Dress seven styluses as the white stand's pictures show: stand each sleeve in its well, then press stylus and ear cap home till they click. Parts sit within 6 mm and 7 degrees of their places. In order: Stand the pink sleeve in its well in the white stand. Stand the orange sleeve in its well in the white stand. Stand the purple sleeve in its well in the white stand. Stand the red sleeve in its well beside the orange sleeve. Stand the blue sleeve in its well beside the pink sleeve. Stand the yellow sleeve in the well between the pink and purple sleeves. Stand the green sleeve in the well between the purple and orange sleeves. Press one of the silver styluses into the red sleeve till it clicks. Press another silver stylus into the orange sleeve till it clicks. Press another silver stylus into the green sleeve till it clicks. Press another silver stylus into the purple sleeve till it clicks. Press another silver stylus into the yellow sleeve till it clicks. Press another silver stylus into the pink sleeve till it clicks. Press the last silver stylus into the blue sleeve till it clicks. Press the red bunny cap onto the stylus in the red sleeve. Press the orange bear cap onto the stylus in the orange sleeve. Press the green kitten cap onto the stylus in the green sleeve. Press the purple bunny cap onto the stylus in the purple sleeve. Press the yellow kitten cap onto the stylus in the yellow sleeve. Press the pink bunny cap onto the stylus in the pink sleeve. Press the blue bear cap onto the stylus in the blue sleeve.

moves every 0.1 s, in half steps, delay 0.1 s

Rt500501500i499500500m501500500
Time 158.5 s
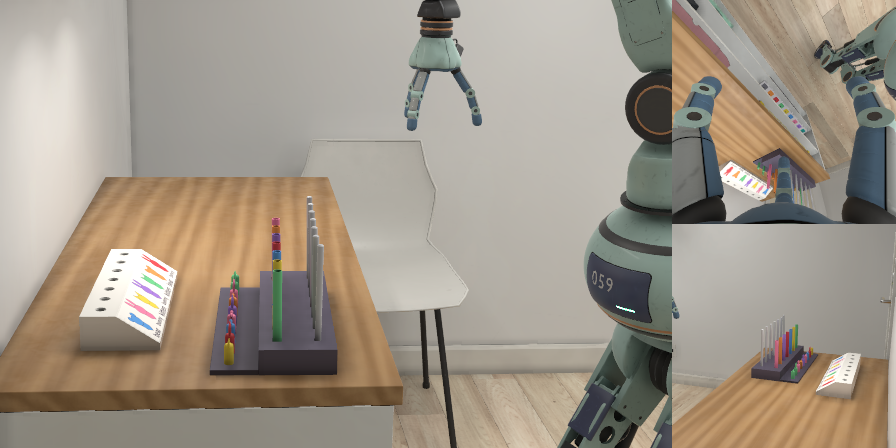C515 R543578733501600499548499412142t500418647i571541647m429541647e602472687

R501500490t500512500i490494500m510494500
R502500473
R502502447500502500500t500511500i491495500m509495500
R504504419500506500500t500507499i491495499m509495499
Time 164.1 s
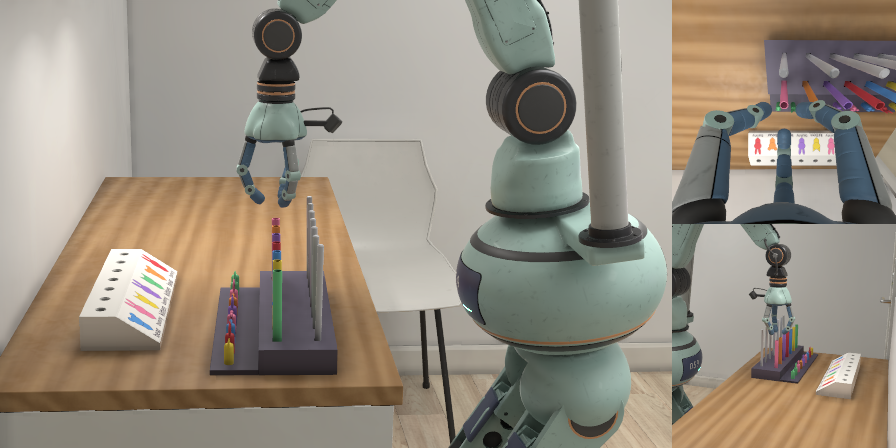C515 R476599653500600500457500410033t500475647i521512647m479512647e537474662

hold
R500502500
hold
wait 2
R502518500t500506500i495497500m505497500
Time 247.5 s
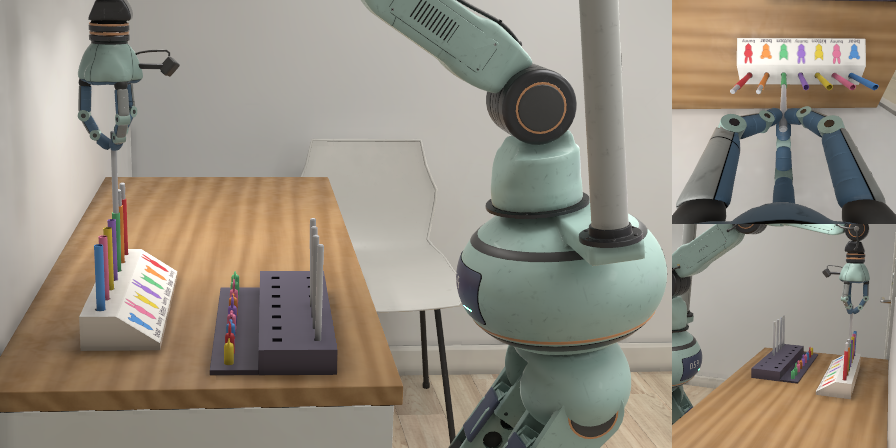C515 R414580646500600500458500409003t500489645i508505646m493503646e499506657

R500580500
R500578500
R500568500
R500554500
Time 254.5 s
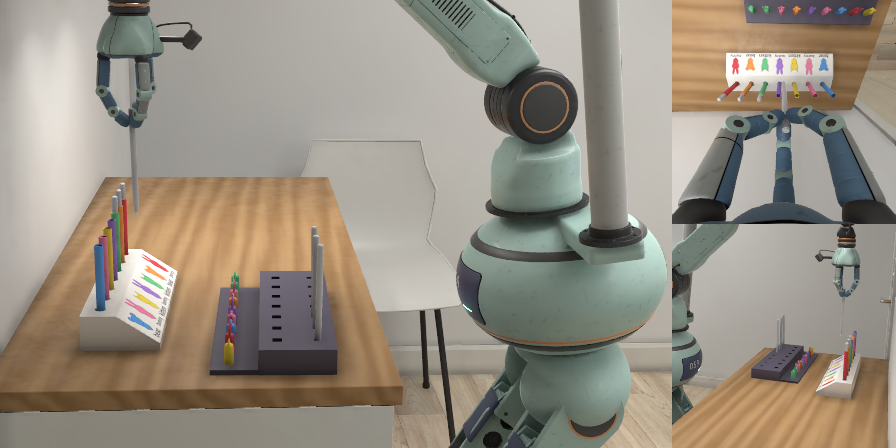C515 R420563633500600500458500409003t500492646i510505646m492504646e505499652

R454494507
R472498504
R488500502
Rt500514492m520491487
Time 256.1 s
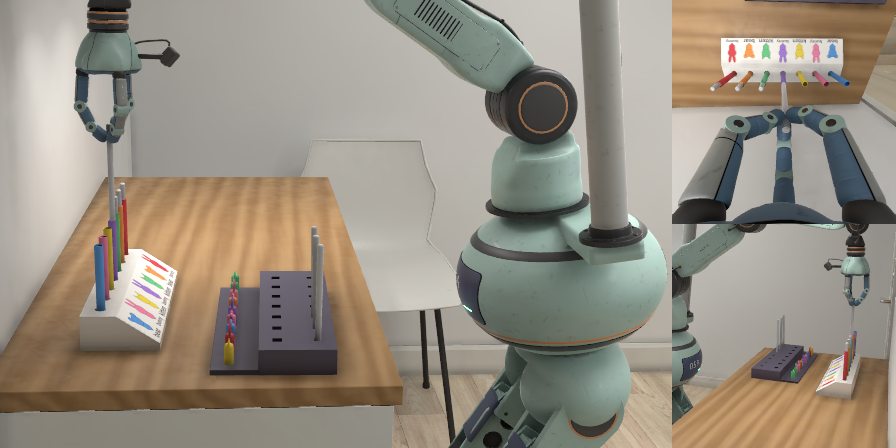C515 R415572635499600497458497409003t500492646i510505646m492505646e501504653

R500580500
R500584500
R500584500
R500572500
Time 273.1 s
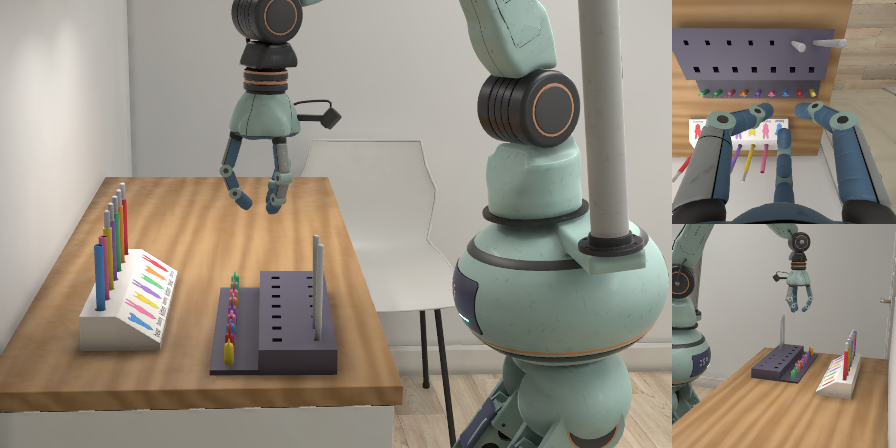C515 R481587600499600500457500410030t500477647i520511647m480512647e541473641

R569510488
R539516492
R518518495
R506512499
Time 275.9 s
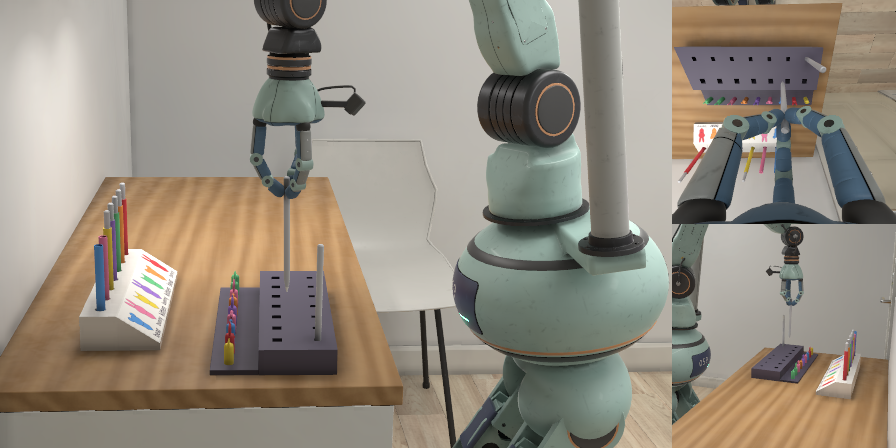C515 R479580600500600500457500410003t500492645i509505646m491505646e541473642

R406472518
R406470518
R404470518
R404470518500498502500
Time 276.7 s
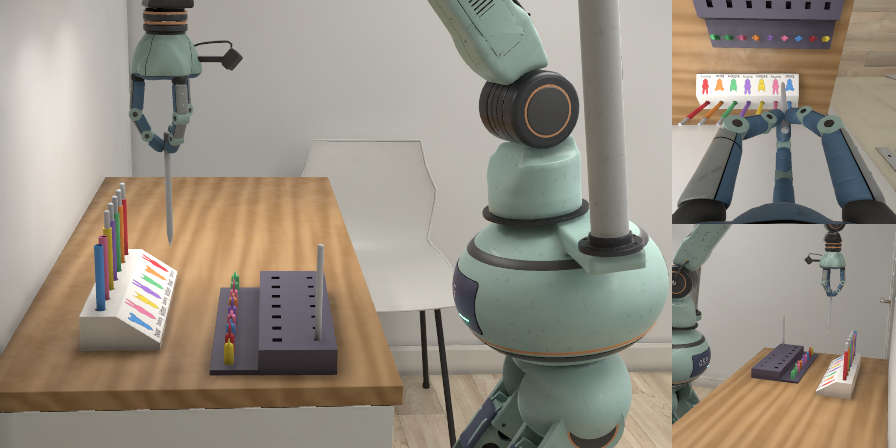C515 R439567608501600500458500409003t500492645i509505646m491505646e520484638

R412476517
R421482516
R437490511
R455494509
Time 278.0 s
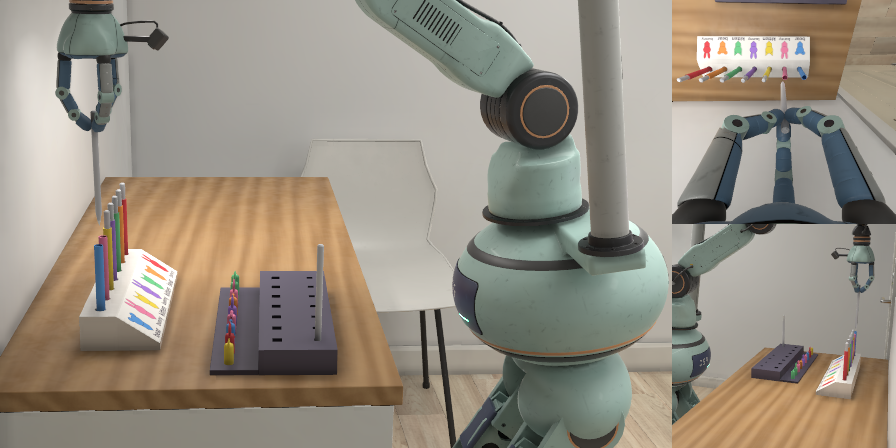C515 R415562612500600500458500409003t500492645i509505646m491505646e499505636

R506504499496500503500
R514510500494500503500
R512514502
R504516501498500500500
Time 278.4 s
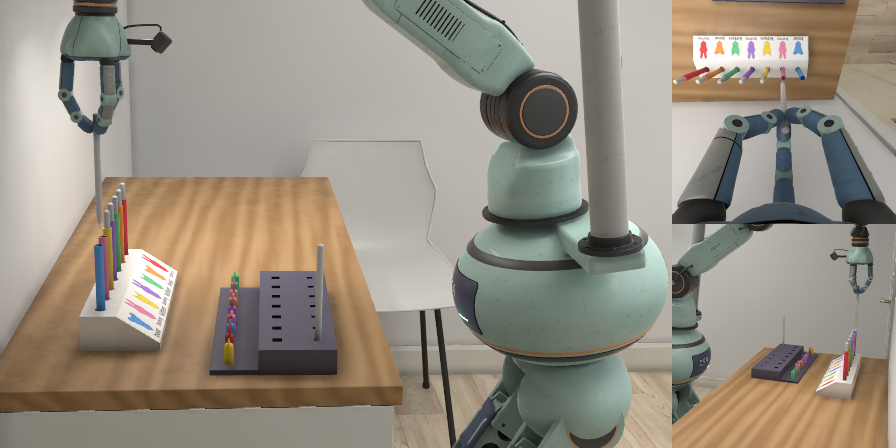C515 R417564612499600497458497409003t500492645i509505646m491505646e502501637

R498520498
R500528500
R502544500
R500558500
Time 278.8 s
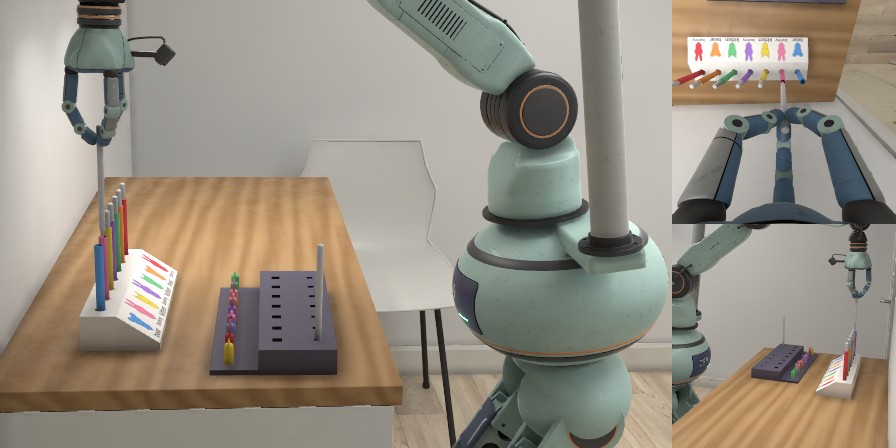C515 R417569612499600497458496409003t500492645i509505646m491505646e502501637

R498574500
R500580500
R500584500
R500580500
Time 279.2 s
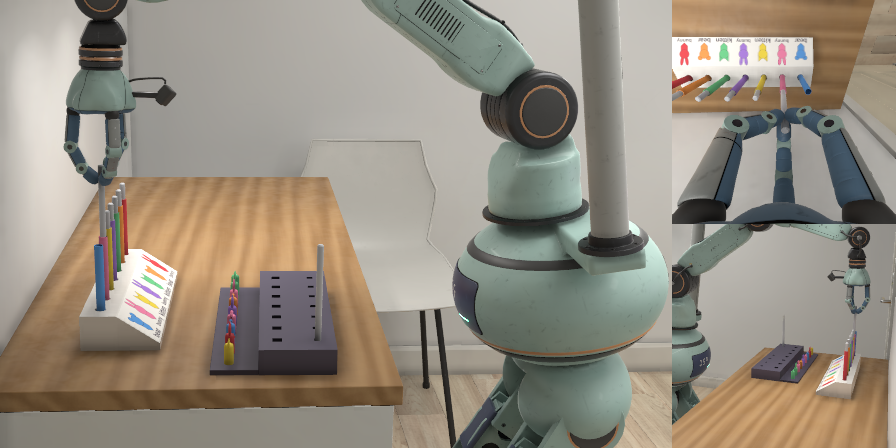C515 R417586612499600497458496409003t500492645i509505646m491505646e499504637

R500568500
R500556500
R500538500
R500526500
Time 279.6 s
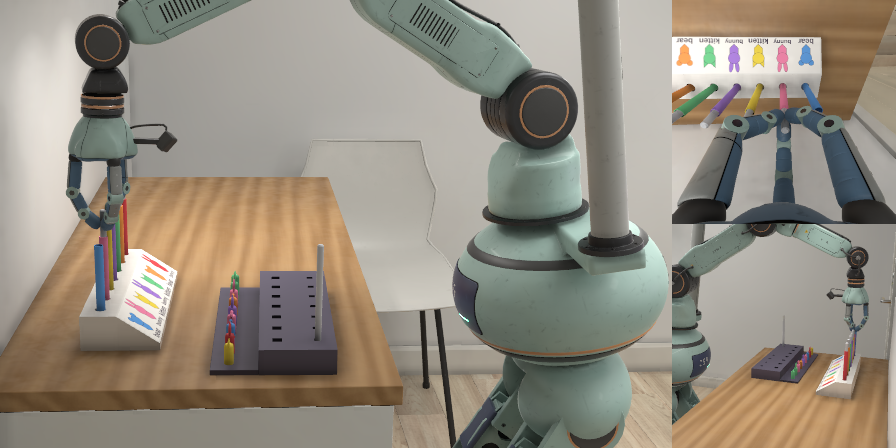C515 R417600612499600497458496409003t500492645i509505646m491505646e497508636

R500518500
R500522500
R500522500
Rm519489487
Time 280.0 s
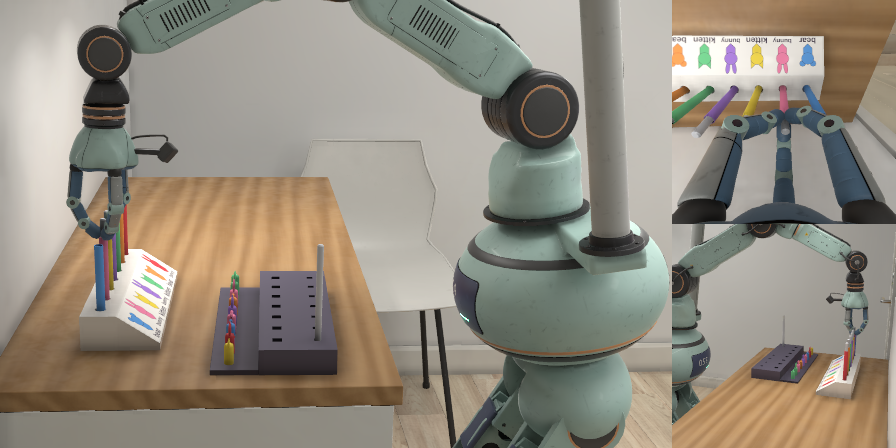C515 R417602612498600496458496409002t500492645i509504646m491505645e497508636

hold
hold
R500510500t500507497i490494495m510495495
R500500500t500501500i500500501m501500500
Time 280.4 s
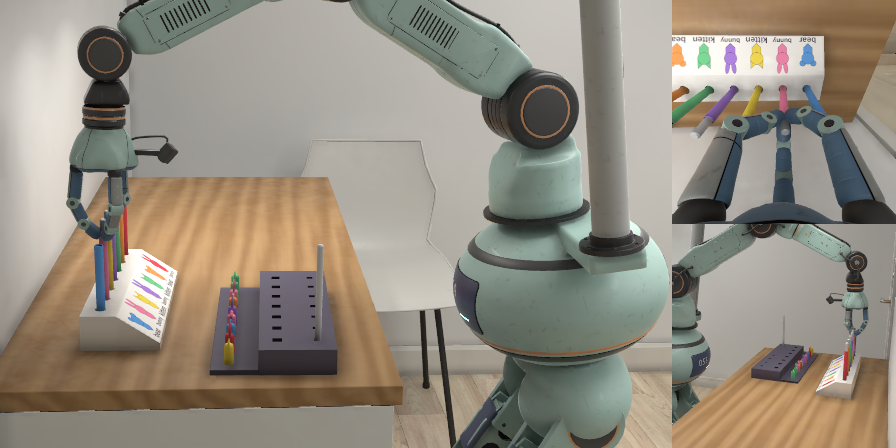C515 R417602612498600496458496409002t500492645i508504646m491504645e497508636

R500490500t500498500i502501500m499501500
R500480500t500496500i503502500m497502500
R500464500t500489499i509505499m491505499
R504454499t500487500i511506500m489507500
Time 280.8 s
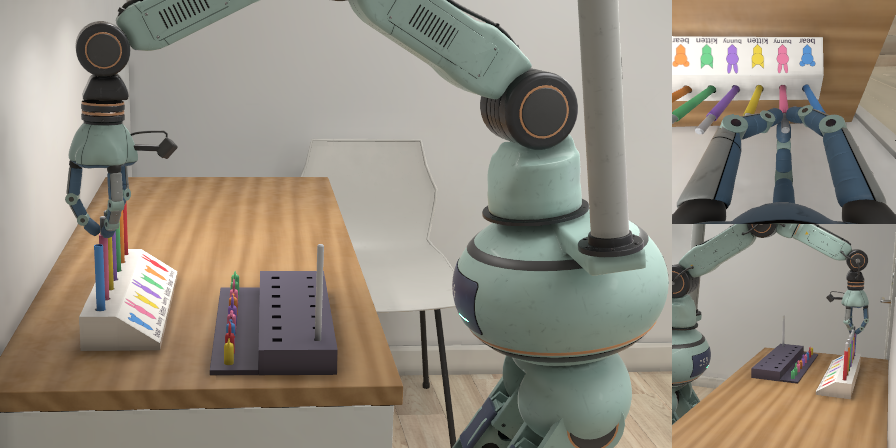C515 R417598612498600497458496409009t500489646i511506646m489506646e498507636

R523450493i508505500m492505500
R548450483t500495501m496503501
R573466475t500499501
R590488469
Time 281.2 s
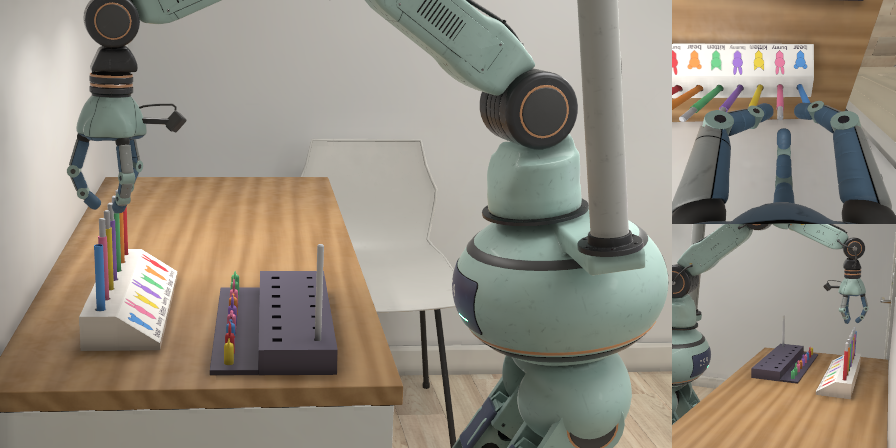C515 R425588609498600497458496409030t500477646i520511646m480512646e506496636

R596498466502500498500
R598498465
R598498467
R598498467502500498500
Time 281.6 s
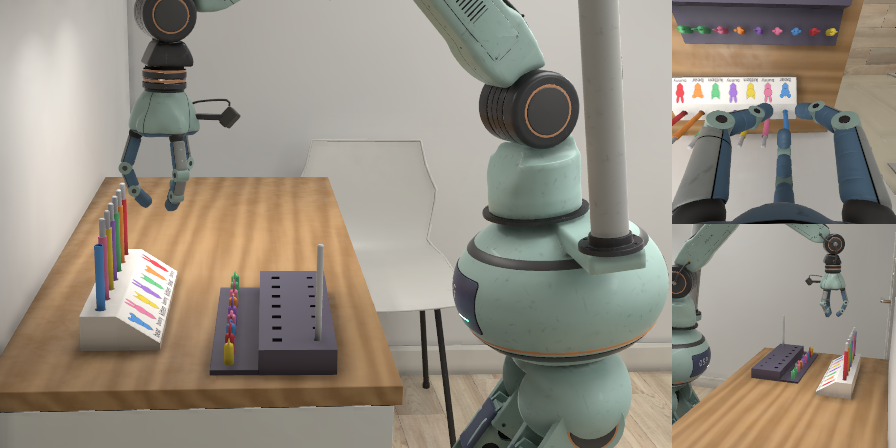C515 R446587602498600498458497409030t500477647i520512646m480512647e520485636

R598500465
R596500466
R596498466502502498500
R596498466
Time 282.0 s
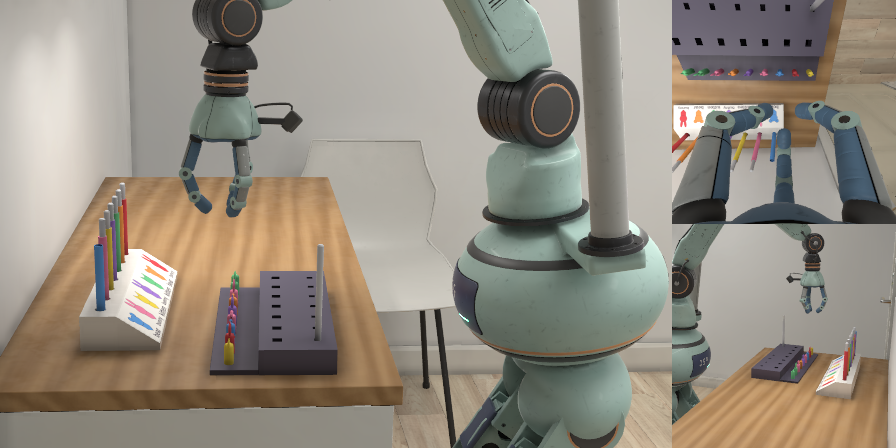C515 R468587595499600499457498410030t500477647i520512646m480512647e532477636

R596498468
R592500468
R579506472
R560512479
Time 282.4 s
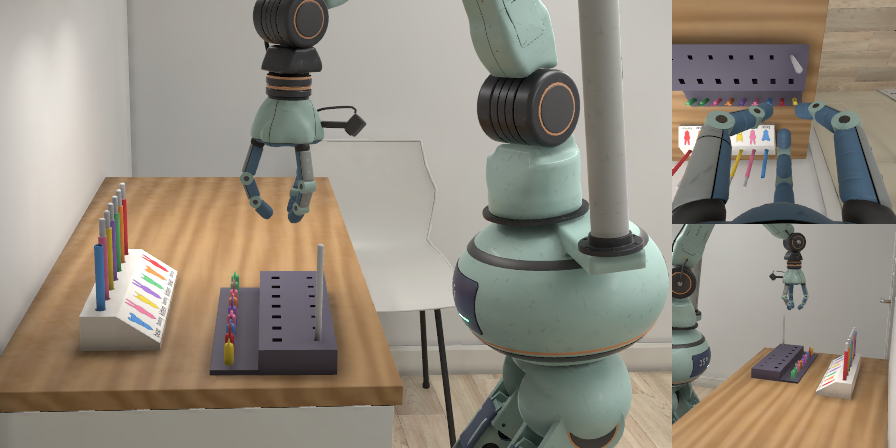C515 R488587588499600500457499410030t500477647i520512646m480512647e541473637

R537516489
R516518496
R504512497500500498500
hold
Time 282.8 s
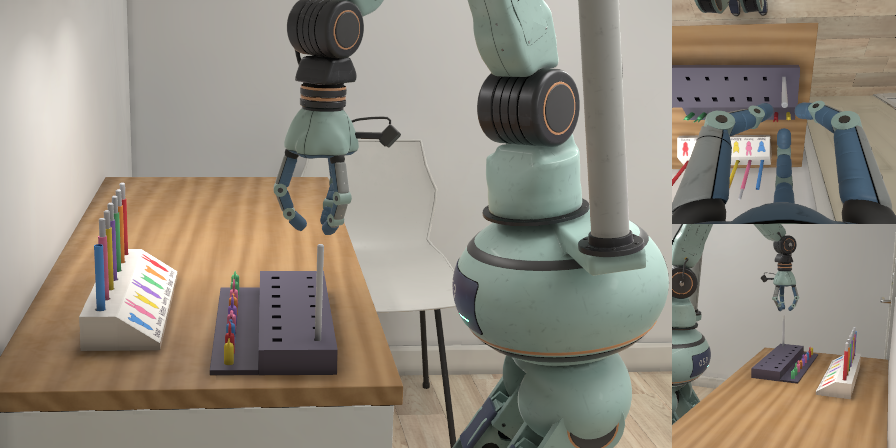C515 R495590586499600500457499410030t500477647i520512646m480512647e542473636

hold
hold
hold
R502518500t500505500i497498500m504497500
R502538502
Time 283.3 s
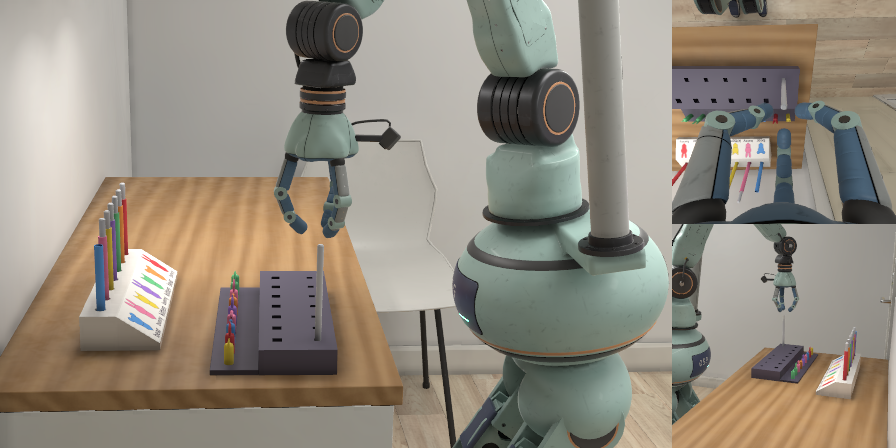C515 R495591586500600499457499410030t500477647i520512646m480512647e541474635

R502544502t500505500i497498500m504497500
R502540500t500505500i496498500m504498500
R500528500t500505500m504498500
R500518500t500505500i496498500m504498500
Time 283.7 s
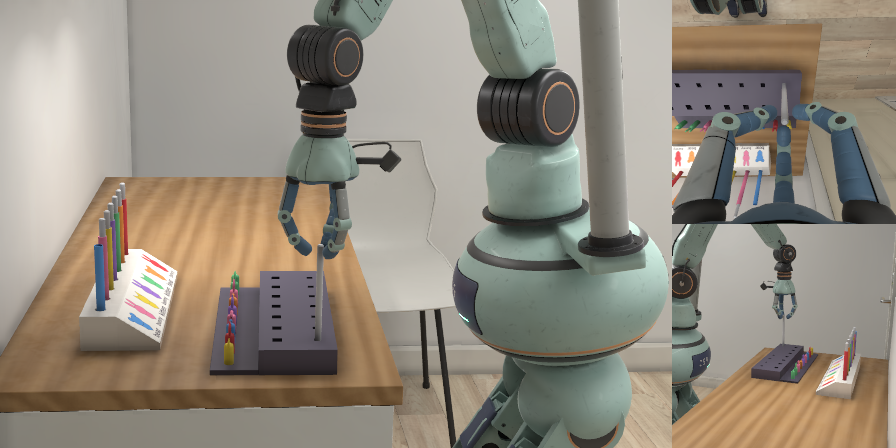C515 R496599586500600500457500410021t500483647i517510646m484509647e538476633

Rt500505500i496498500m505498500
Rt500505500i496498500m505498500
Rt500505500i496498500m505497500
R500498500t500505500i496498500m505497500
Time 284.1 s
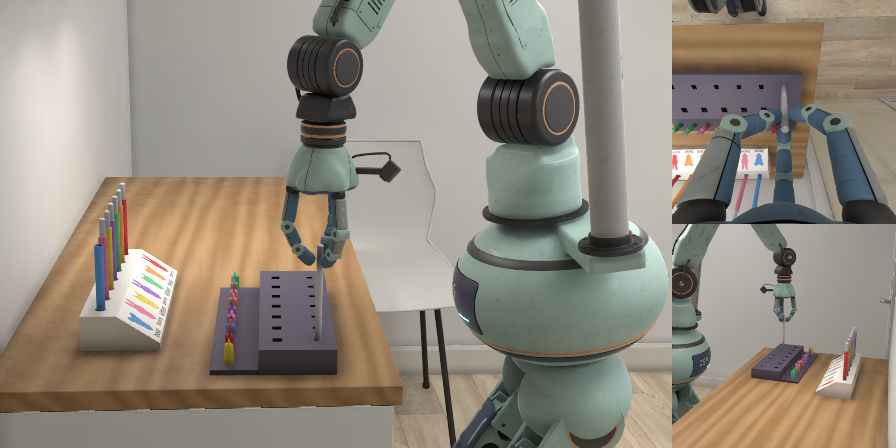C515 R496601586500600500457499410008t500490647i512507646m489507647e537476632

R500486500t500501500i496498500m501499500
R500472500t500504497i495497497m505496496
R500454500t500510494i488493492m513492491
R496440503t500514491i484490488m519490487
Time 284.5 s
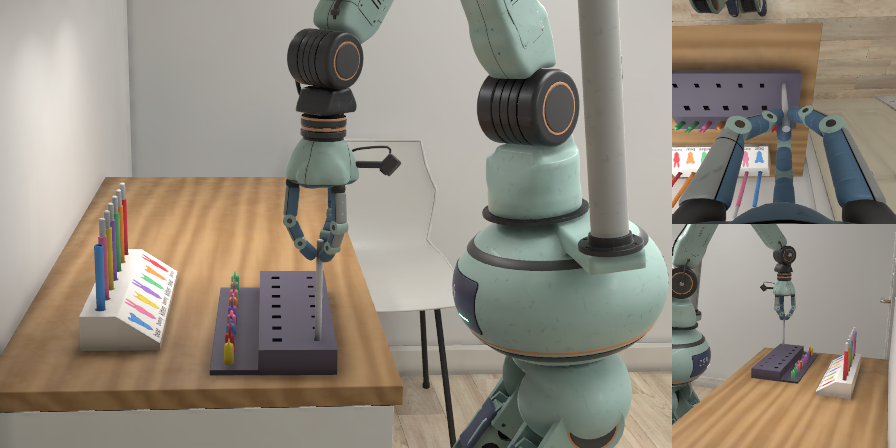C515 R496597586500600500457500410005t500491647i510506647m490505647e540474634

R475432506t500511494i488492492m515493491
R449434509
R425450513t500511494i486492491m517492490
R409464515t500513493i484491490m518490488
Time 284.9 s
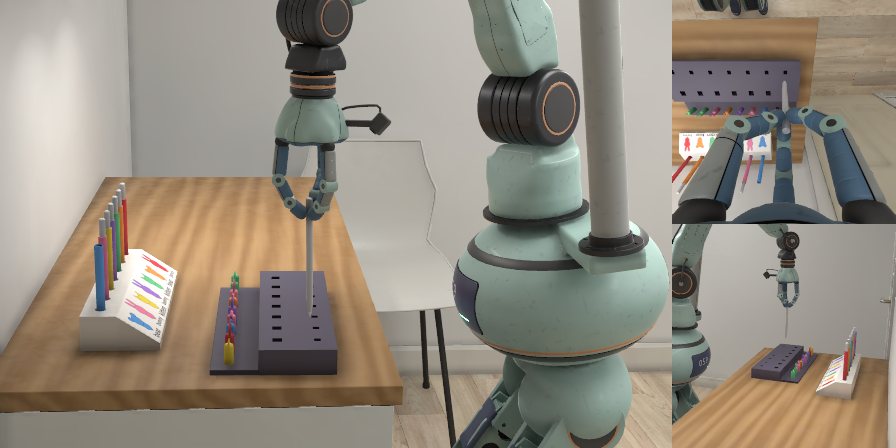C515 R490584587500600499457499410003t500493646i510506646m491505646e542473638

R404472518t500514492i482490488m520489486
R404472518
R406470518
R404470518502498502500i483489488m520490487
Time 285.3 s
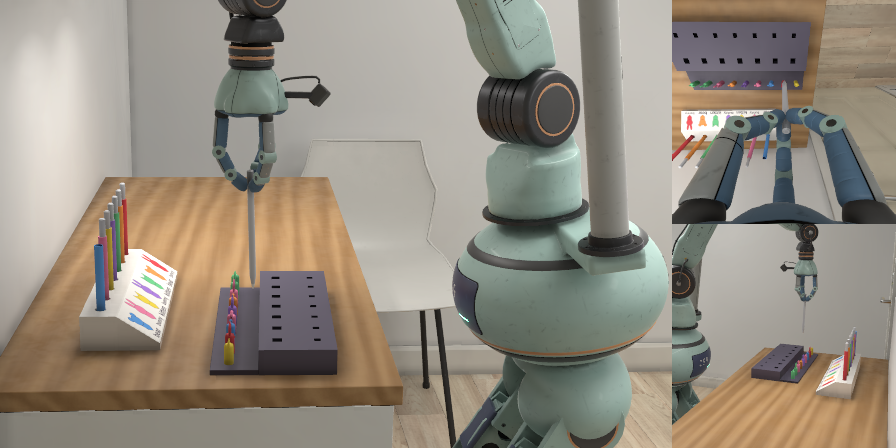C515 R470577591500600499457499410003t500493646i509506645m491505646e534477636

R404472518t500512493i484490490m518491488
R404472518t500514492i483489488m520490487
R406470518
R406470518
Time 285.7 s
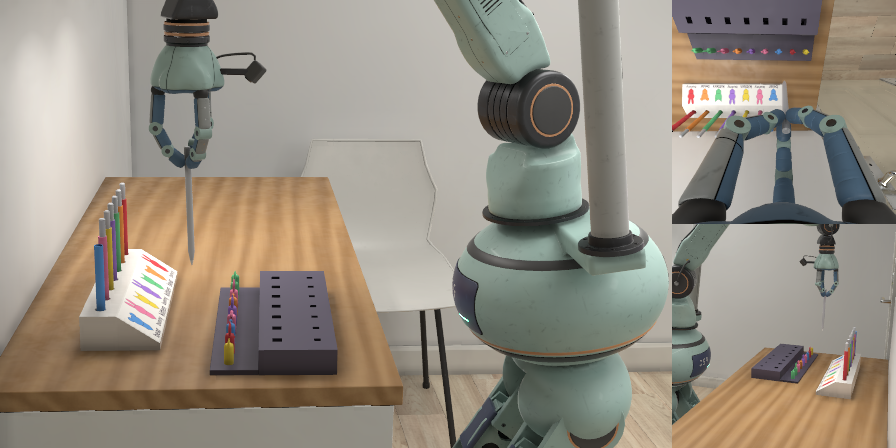C515 R446569595500600500458500409003t500493646i509505645m491505646e519486633

R405472516
R409476515
R421484514
R435490512
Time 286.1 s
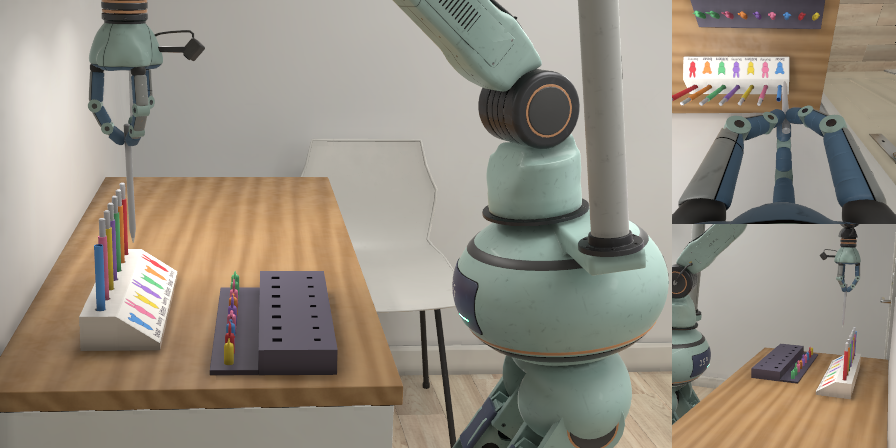C515 R425563599500600500458500409002t500493646i510505645m492505646e504500631

R454494507
R472498504
R488500502t500512493i485491490m518492489
Rt500509495i488493492m515494491
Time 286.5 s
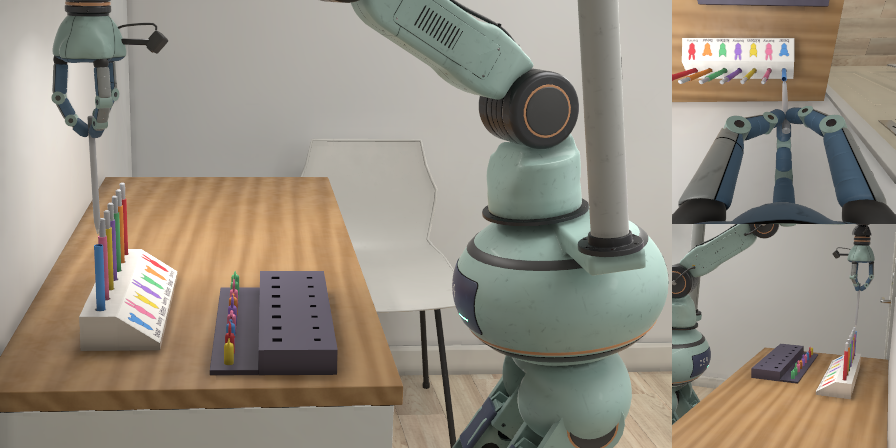C515 R416562600500600500458500409002t500493646i510505645m492505646e498509630

hold
hold
hold
R507506503498500500500
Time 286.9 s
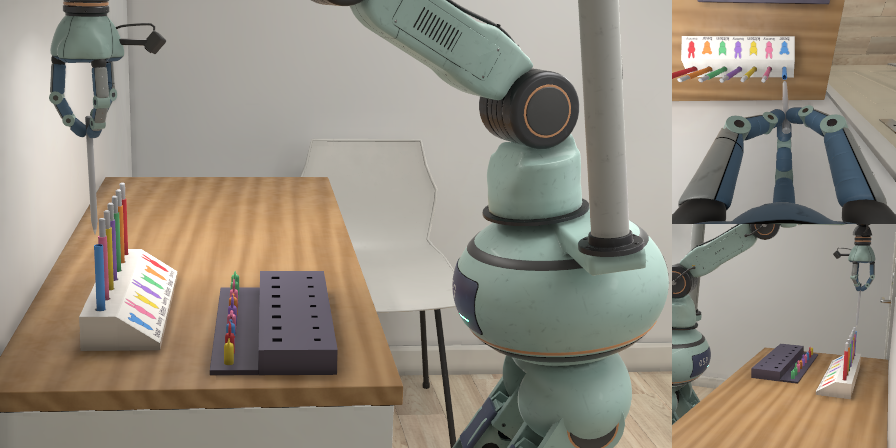C515 R416562600500600500458500409003t500493646i510506645m492505646e498509630

R513512504496500503500
R511514504
R504516501
R498522500
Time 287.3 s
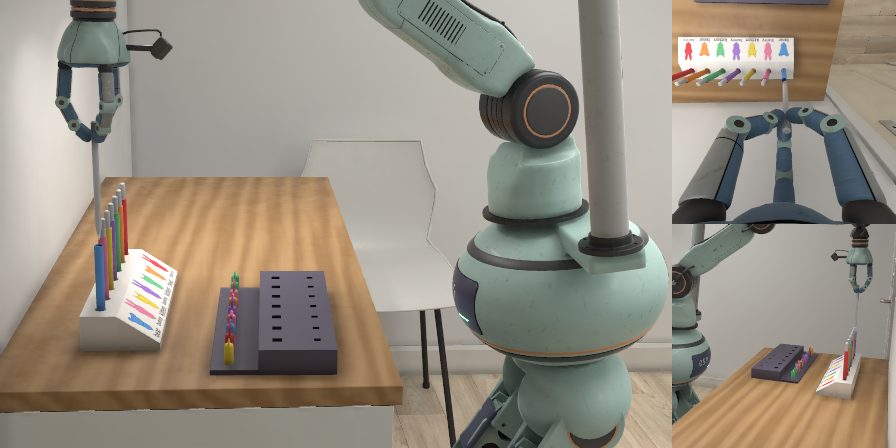C515 R418565601499600498458498409003t500493646i510506645m492505646e501504631

R498528500
R500542500
R500560500
R500574500
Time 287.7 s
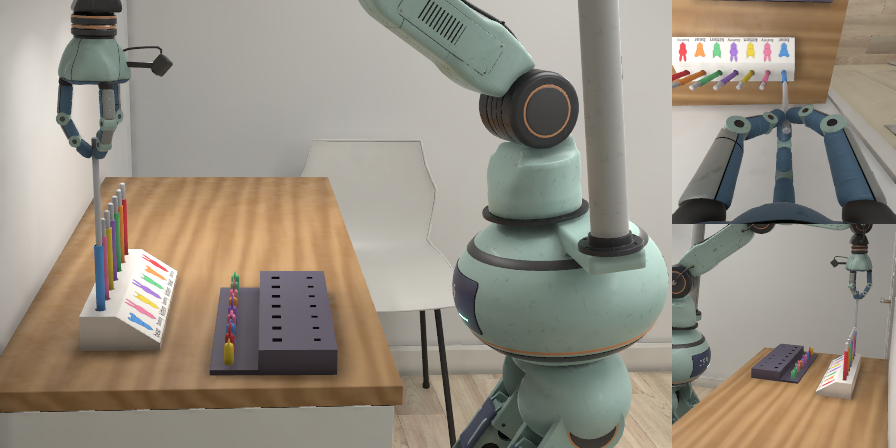C515 R418573601499600498458498409003t500493646i510506645m492505646e500505631

R500580498
R500584500
R500582500t500511494i485492491m517492490
R500572500t500510495i486492492m516493491
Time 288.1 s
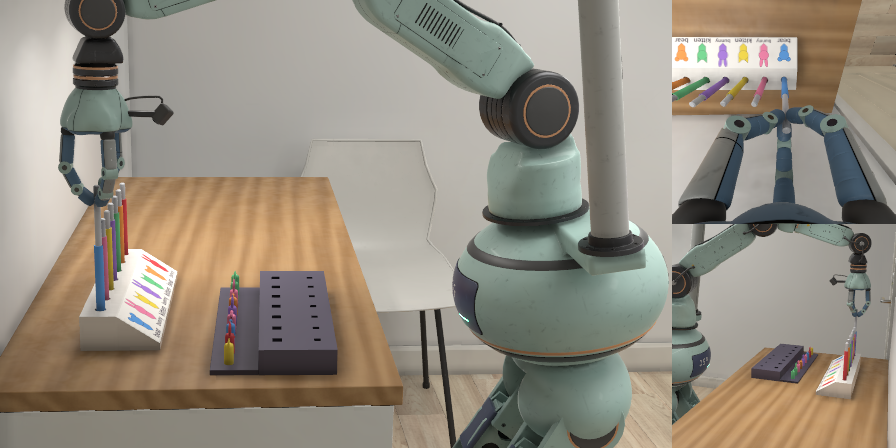C515 R418591601499600499458498409003t500493646i510506645m492505646e498509631

R500554500t500509495i487493492m515494491
R500538500
R500524500
R500520500t500510495i486492492m516493491
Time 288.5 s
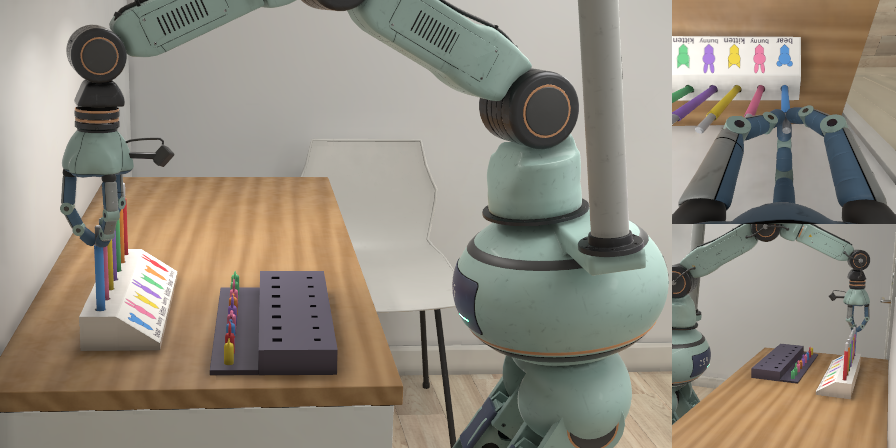C515 R418601601498600498458498409003t500493645i510506645m492505646e496511630

R500524500t500511494i484491491m518492489
R500524500t500513493i483490490m518489488
Rt500514492i482489488m519488487
hold
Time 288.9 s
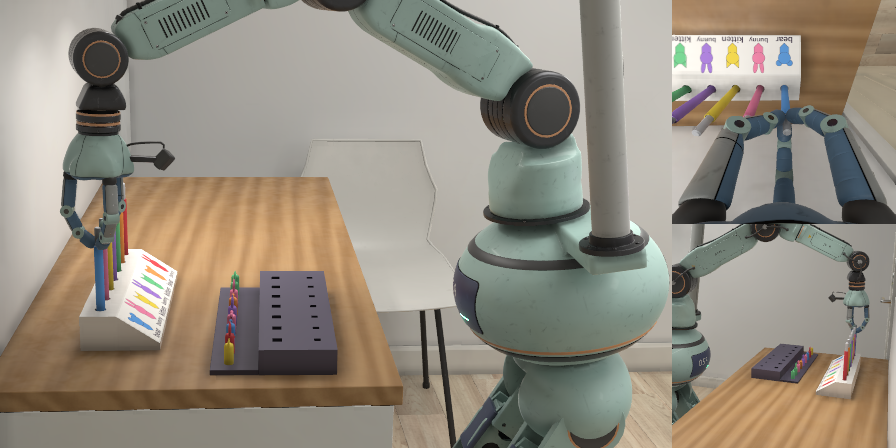C515 R418602601498600498458497409002t500493645i510506645m492505645e496511630

hold
R502512500t500507497i491495496m509494495
R502500502t500499500i500500501m500500501
R500490500t500497500i502501500m498501500
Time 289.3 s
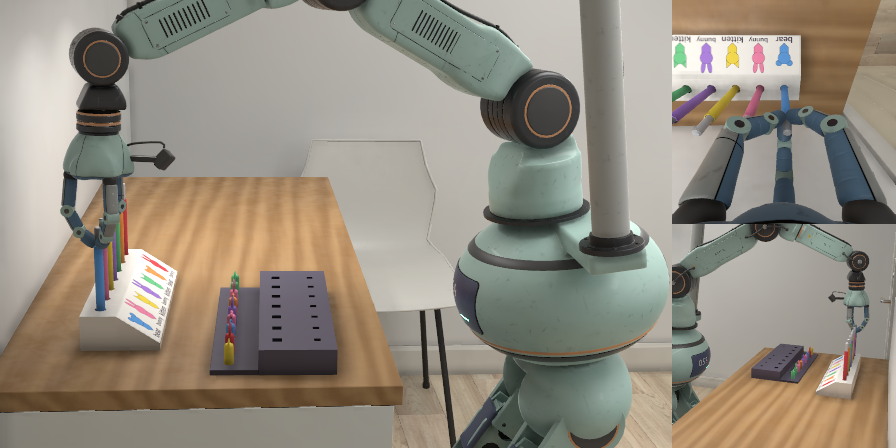C515 R418601601498600498458497409002t500494645i510506645m493505645e497511630

R498478500t500495500i503502500m496502500
R500462500t500487500i509506499m492505499
R506454499t500484501i514508500m487508500
R525456494i511506501m489506501
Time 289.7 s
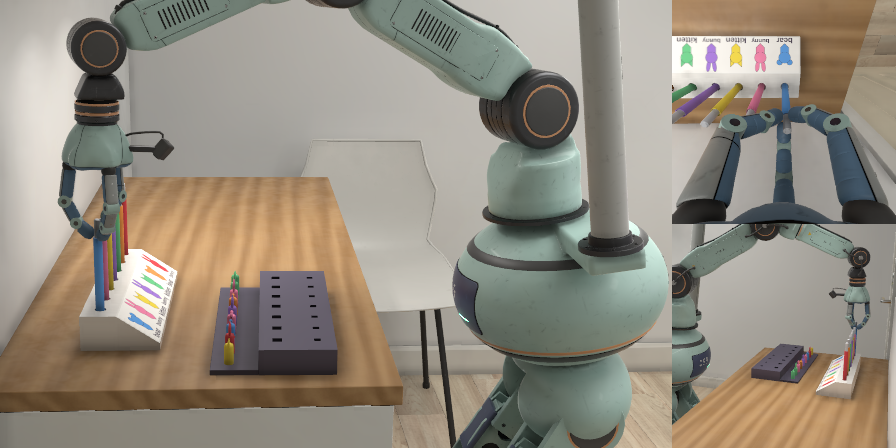C515 R418596601498600498458498409016t500485645i515509645m487508645e498508631

R549466487i504502501m494504501
R570498482m498501501
R582532480
R582552480
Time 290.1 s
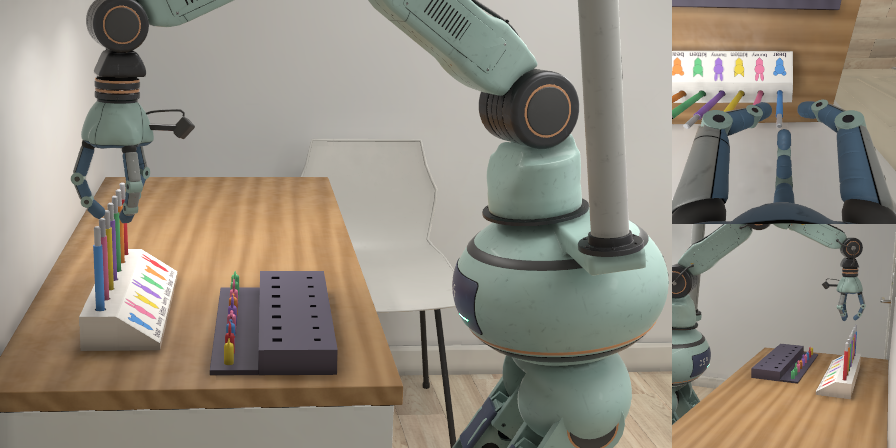C515 R430592598498600498458498409035t500475646i522513646m478513647e507497631

R578560481502500498500
R576564481
R576566481502502498500
R574562481
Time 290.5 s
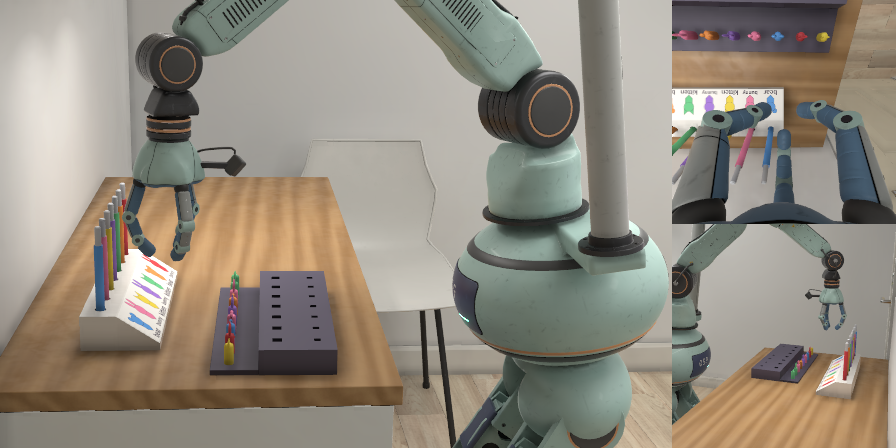C515 R448606594499600500458499409034t500475646i522513646m478513647e512494628

R570560482500500498500
R560554485
R547544489
R527532494
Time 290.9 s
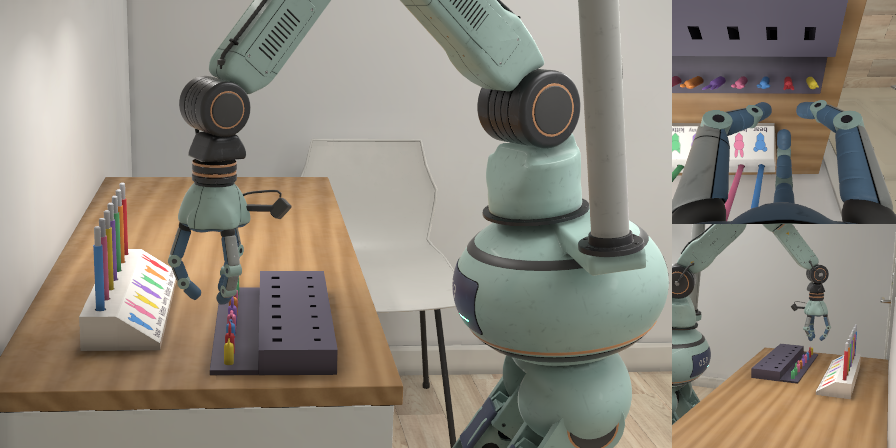C515 R462618590500600500457500410034t500475646i522513646m478513647e513494624

R514520496
R504510499
hold
R500502500
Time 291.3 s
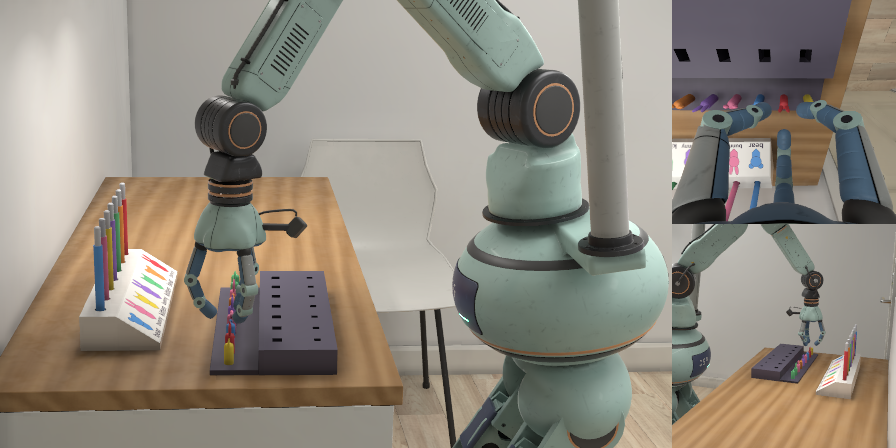C515 R465622590500600500457500410034t500475646i522513646m478513647e513495624

hold
hold
hold
R500518500t500504501i497498501m505497500
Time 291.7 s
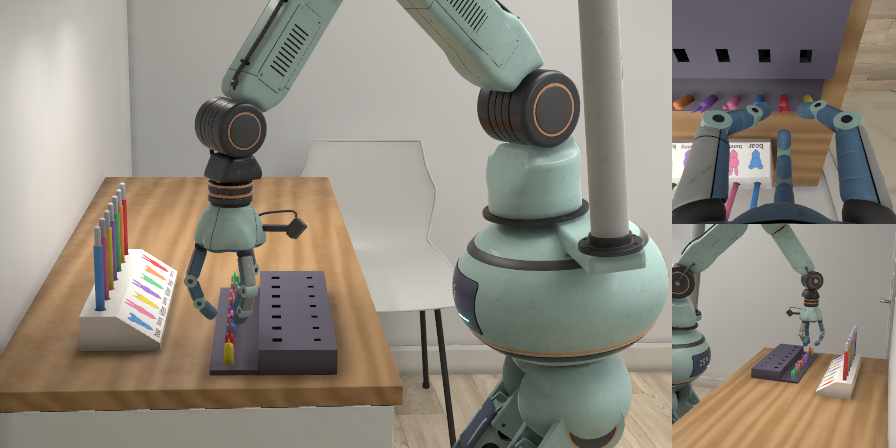C515 R465622590500600500457500410034t500475646i522513646m478513647e513495623

R502536502
R500544500t500505500i496498500
R500540500t500506500i495497500m505497500
R500528500t500506500i495497500m505497500
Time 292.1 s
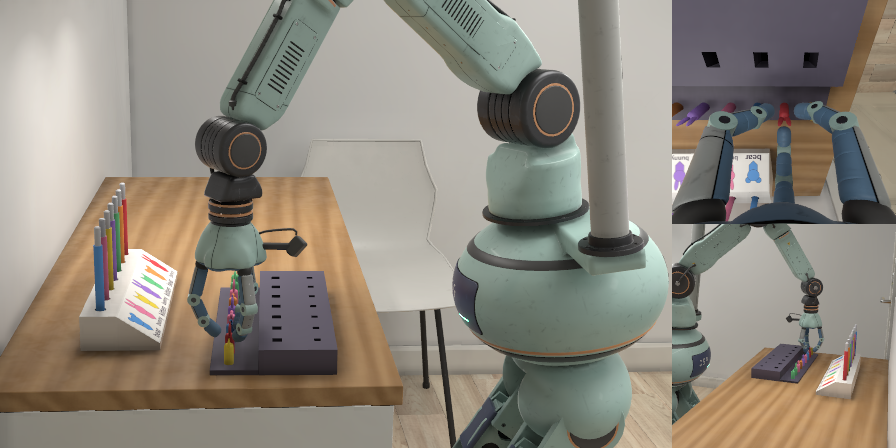C515 R465631590500600500457500410024t500480647i518511647m483510647e509500621

R500516500t500505500i495497500m505497500
R500508500t500506500i495497500m505497500
Rt500506500i495497500m505497500
Rt500506500i495497500m505497500
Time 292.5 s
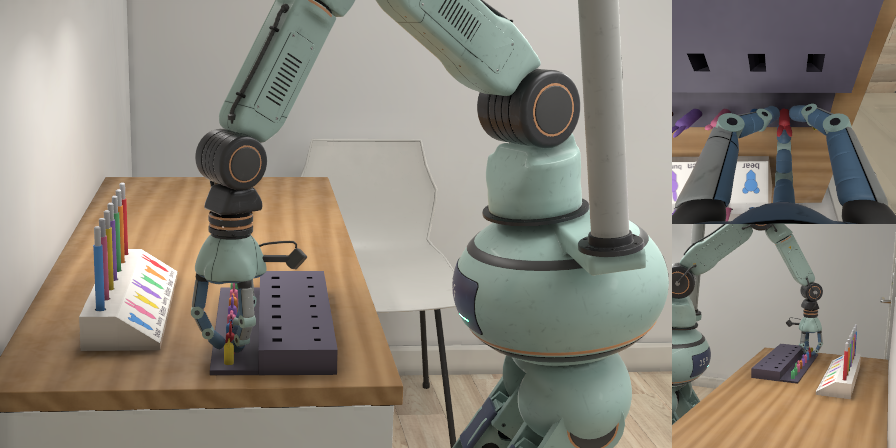C515 R465633590500600500457500410011t500487647i513507647m489507647e508501621

R500498500t500501499i498499499m502499499
R500490500t500506496i492495495m509495494
R500480500t500512493i485491490m516491489
R500468500t500516491i481489487m520488486
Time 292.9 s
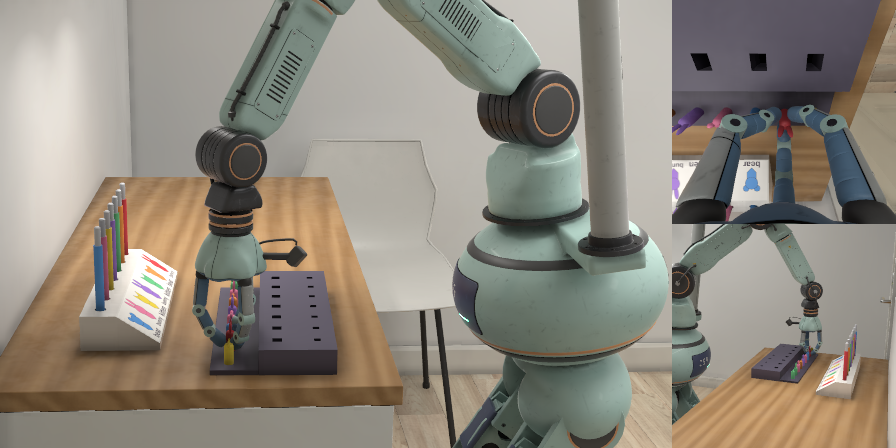C515 R465631590500600500457500410007t500489646i511506646m490506646e509500621

R500456502
R492442513i482491489
R482432527t500513493i483492490
R465440550
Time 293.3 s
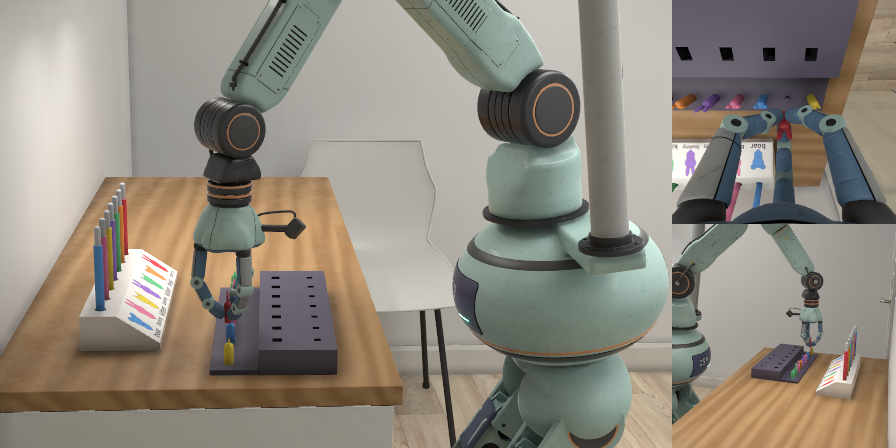C515 R463619593500600500457499410005t500490646i509505645m490506646e514493626

R452454570
R447460579
R447462580
R447462580502500500500
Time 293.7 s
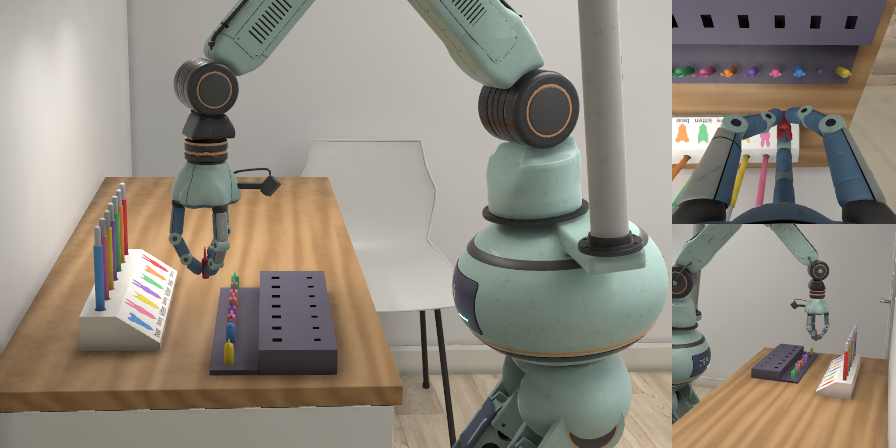C515 R452609609500600499457499410005t500490646i509505645m490506646e513490635

R447462580
R447462580
R447464579i483493490m519488487
R447464579
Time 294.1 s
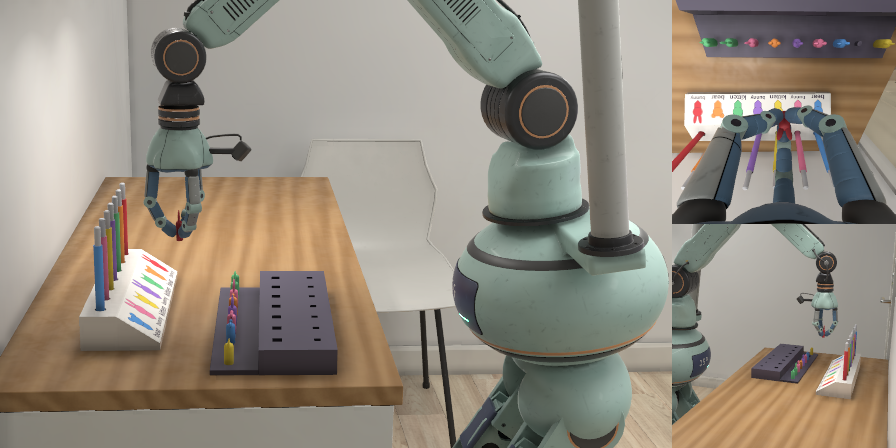C515 R442602624500600499457500410005t500490646i509505645m490506646e512490641

R449464578
R447462579
R447464579502498500500
R445470581
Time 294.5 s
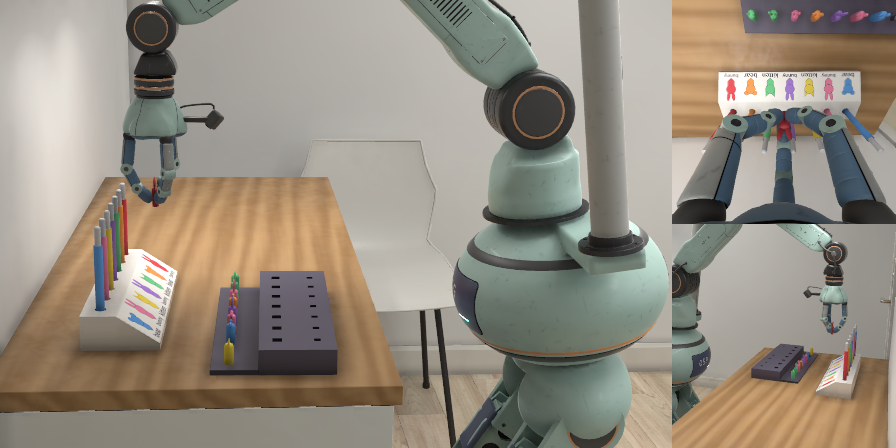C515 R428592644501600500458500409005t500490646i509505645m490505646e507493650

R445474581
R445474583
R449476578
R455484567
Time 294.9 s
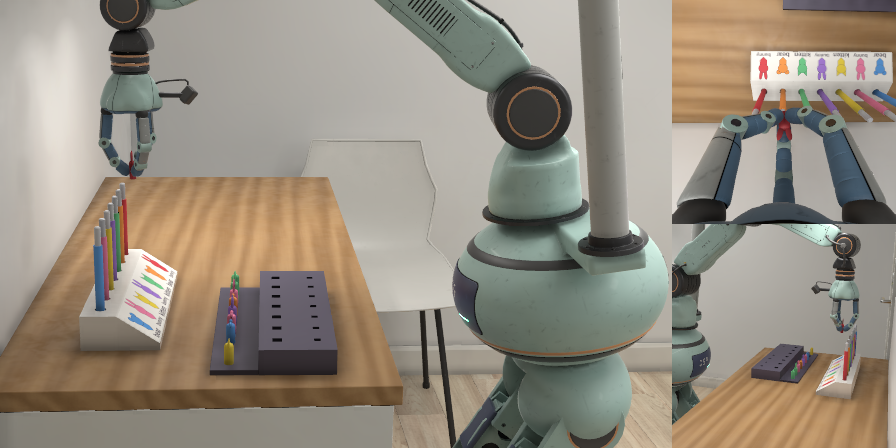C515 R416587661501600500458500409005t500490646i509505645m490505646e500501657

R465496552i483494490
R480508529
R492514513
hold
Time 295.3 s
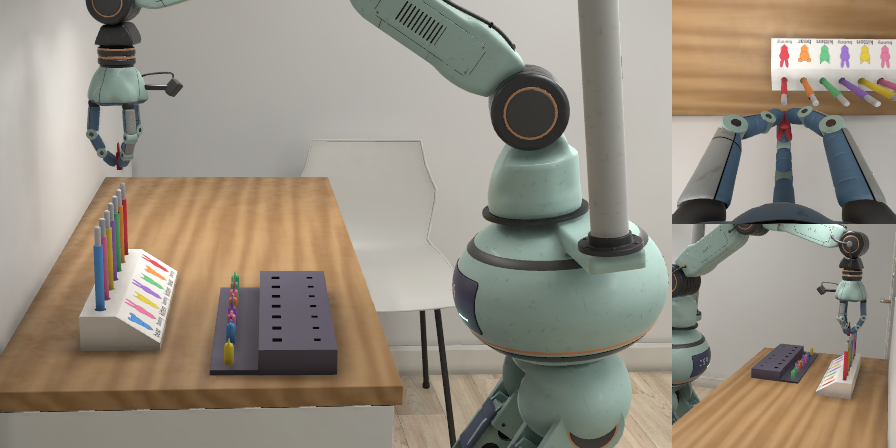C515 R411587669501600500458500409005t500491646i509505645m490505646e496506661

R500504500
R500502498
hold
hold
hold
